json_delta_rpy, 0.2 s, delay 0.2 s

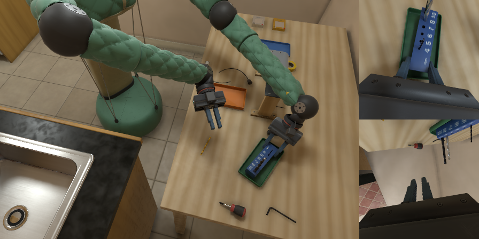R 902 -89 164, 85 -49 -22, 50 87 0, 14. L 1080 62 27, 2 -54 -84, -100 -5 1, 42. Camera 1144 -479 895, -40 36 -84, 68 74 -1

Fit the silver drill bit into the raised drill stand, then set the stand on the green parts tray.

{"right": {"position": {"x": -0.5, "y": 0.2, "z": 0.4}}, "left": {"position": {"x": -0.2, "y": -0.4, "z": -0.7}, "grip": 0.29}}
